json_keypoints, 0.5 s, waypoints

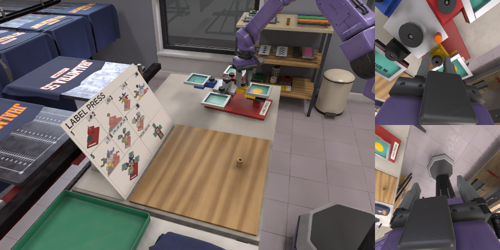R 359 11 389, 0 0 -100, 0 -100 0, 94. L 523 368 117, 0 0 -100, -5 -100 0, 35. Base. Camera -416 963 693, 76 -27 -59, -35 -93 -4
{"right": {"points": [358.8, 11.4, 509.4, 358.6, 68.5, 389.5, 358.6, -45.5, 389.4]}, "left": {"points": [523.1, 368.4, 236.7, 521.8, 341.0, 116.7, 524.4, 395.7, 116.7]}, "base": [0.0, 0.0, 0.000]}

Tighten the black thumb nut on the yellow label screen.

{"right": {"points": [358.7, 11.2, 509.4, 358.5, 68.3, 389.4, 358.5, -45.7, 389.3]}, "left": {"points": [523.4, 368.3, 238.0, 549.4, 359.8, 118.0, 497.4, 376.9, 118.0]}, "base": [-0.2, 0.0, 0.000]}
